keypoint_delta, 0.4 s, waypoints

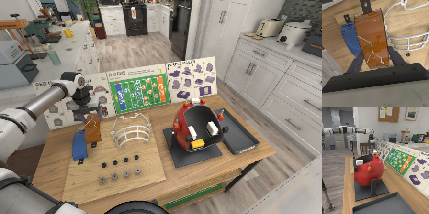R -342 510 458, 0 100 0, 97 0 23, 69. Base. Head -25 43. Camera 702, 0 68 73, 100 0 0

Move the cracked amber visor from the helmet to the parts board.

R492584502510500499490500499 B500500500 E499500
